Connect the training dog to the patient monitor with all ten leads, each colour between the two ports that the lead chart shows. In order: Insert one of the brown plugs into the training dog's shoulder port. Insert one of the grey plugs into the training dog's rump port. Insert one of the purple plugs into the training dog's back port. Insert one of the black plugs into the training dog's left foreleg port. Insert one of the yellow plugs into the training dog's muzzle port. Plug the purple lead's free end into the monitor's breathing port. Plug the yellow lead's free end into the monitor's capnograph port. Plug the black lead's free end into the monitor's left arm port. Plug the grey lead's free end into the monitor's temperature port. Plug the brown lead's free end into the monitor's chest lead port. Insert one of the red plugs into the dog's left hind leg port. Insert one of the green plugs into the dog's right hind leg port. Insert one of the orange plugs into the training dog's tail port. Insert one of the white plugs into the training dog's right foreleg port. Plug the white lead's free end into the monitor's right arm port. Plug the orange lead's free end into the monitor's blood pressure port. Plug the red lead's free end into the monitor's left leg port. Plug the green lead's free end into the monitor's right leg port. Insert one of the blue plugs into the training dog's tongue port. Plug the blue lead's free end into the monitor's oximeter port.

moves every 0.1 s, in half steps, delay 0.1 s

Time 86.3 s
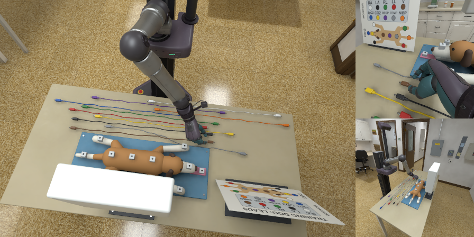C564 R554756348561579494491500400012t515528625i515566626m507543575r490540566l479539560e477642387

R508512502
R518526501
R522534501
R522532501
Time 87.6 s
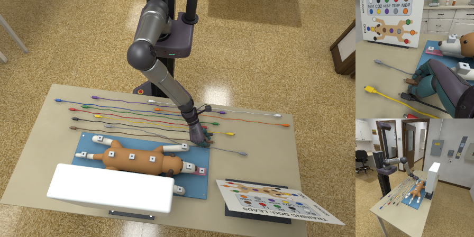C564 R559763347561579494491500400007t516531625i515563626m507543575r490540566l479539560e482650384

Rt499506500i501494500
Rt498506500i500494500
Rt498502499i500498499
Rt499508497i501492497m500500499r500500499l500500499
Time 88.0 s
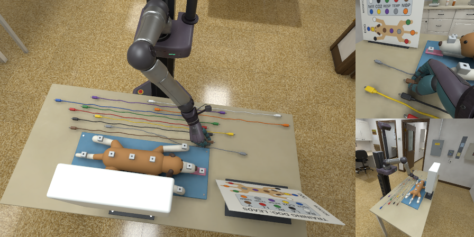C564 R560763347561579494491500400002t517534626i516559626m506543575r490540566l479539560e482650384

R498504503t500514494i503486494m500500497r500500497l500500497
Rt500519493i503483493l501500497
Rm500500497r500500497
Rm500500497r500500497l501501498
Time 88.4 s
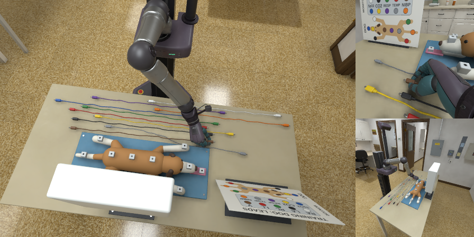C564 R560764348561579494491500400000t517536624i517558625m507543572r490540563l479539557e482650384

Rt499517494m500500497l501501498
Rm500500497r500500497l500500498
Rm500500497r500500497l500500498
R497496501
R497484501m500500497r500501498l500501498
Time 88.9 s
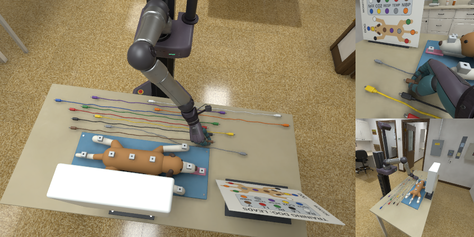C564 R560763348561579494491500400000t517535624i517558625m507544567r490540559l479540553e482650384

R497466501
R499442502t500512496i501489496m500500497r500501498l500501498
R492418507498498503500t501508498i500493498m500501498r500501499
R480394512497496510500l500501499
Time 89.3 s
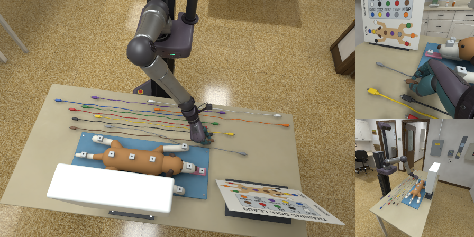C564 R559756348561579494491500400001t515535624i516558625m507544564r490541557l478541551e483642386

R466378520495494518500r499502500
R450372527491492525500i501491497
R440372533491490529500t502510497i502489497r500501499
R434372537489488533500t502512496i502487496
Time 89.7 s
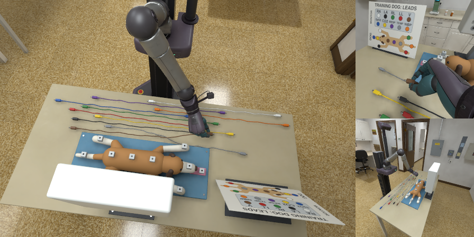C564 R552736351551586493495494400001t516535624i516559626m507545564r490543557l478542551e485618400

R430382539490488535500t502514495i503486495m500500499
R424398542488486539500t502516494i503485494
R417424546488486542500t502517494i503483493
R414454548487484543500
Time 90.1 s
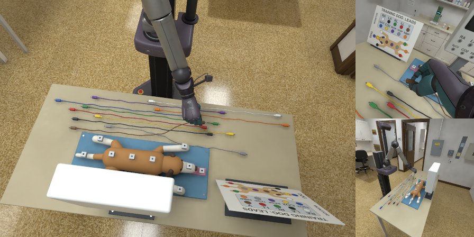C564 R539719357533594490505487401001t517536624i517558626m507545563r490543556l478542551e489599423

R411478549486484545500
R410492546485484547500
R415496533484484546500t502515495i502485495
R424498508484484546500t501513495i501487495
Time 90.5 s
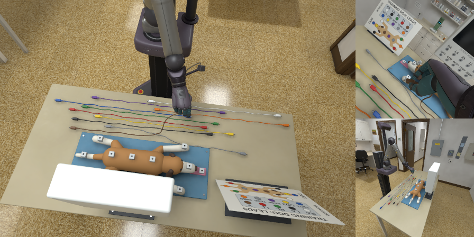C564 R524716364509598483518482403001t517536624i517558626m507545563r490543556l478542551e493593435

R435500478485484544500t501508497i501492497m500501500
R443500446485486547500t501507498i501492497
R449500426485486547500
R453500415485486547500m500500501
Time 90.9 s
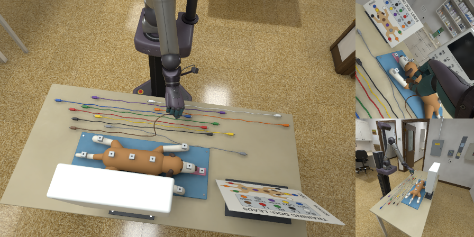C564 R513717357485596475531480407002t517535624i516558625m507545563r490543556l478542551e497594433

R454500413484484546500t501510497i501491497e528526454
R454500413484484546500t501512496i501489496
R454500413484484546500t501514496i502488496
R454496413485484544500t501515495i502486495m500500499
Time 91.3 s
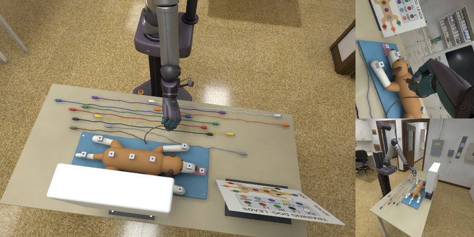C564 R505717342464586465544483412001t517535624i516558625m507545563r490543556l478542551e502598426

R454492413485484544500t501516494i503484494
R454486413485484544500t501517494i503483494
R453492415484484546500
R455504416483486543500t501516494
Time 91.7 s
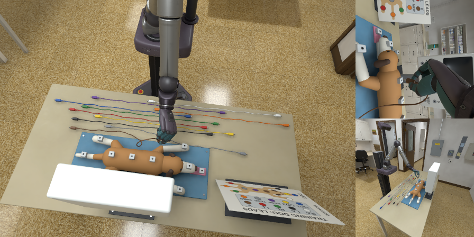C564 R497715327447571454556488418001t517536624i517559626m507545562r490543556l478542551e507604418

R462528433487488536500
R476552457490492522500
R487556482
R494538494498498503500t501513495i501485494
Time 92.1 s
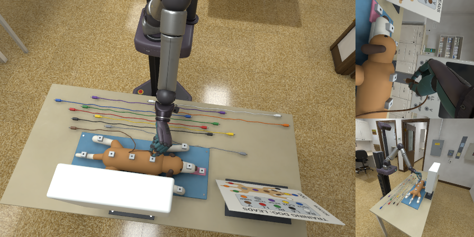C564 R492721317439559447561493421001t517536624i517559626m507545562r490543556l478542551e511613408

R497516501t500508498i500490497
Rt500507498i500492497
Rm500500501
hold
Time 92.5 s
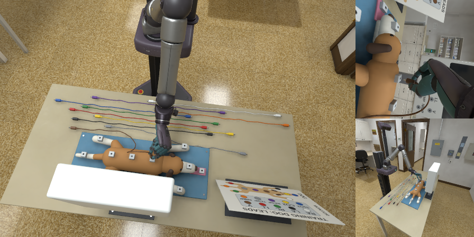C564 R492723317439559447562493422002t517535624i516558625m507545563r490543556l478542551e511614407

R499500502r499500500
R499506502
R501514503
R501516503
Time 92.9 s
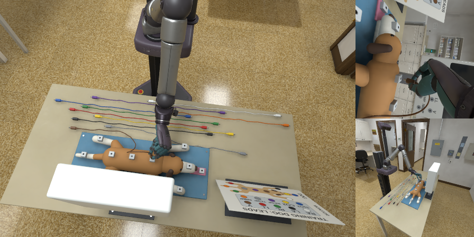C564 R492724317439559447562493422002t517535624i516559625m507545563r489543556l478542551e511615406

R501516503
R499514502
R498512503
hold
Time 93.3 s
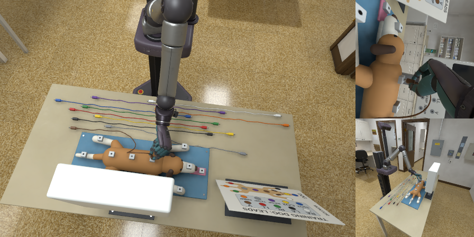C564 R492726317439559447562493422002t516535624i516559625m507545563r489543556l478542551e511617405

Rt502509497i502490497
Rt502511496i502489496
Rt502513496i502487496
Rt503514496i503485495
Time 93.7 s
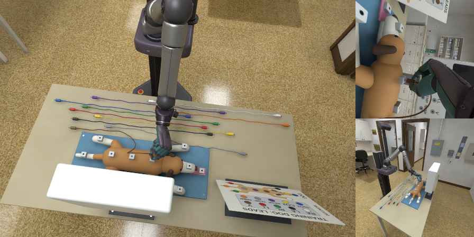C564 R492727317439559446562493422001t516536624i516559625m507545563r489543556l478542551e512617404

Rt503516495i503484494m500500499
Rt504525490i505474488m499500500
Rt505533484i506466482
R495506504t506533483i507466481
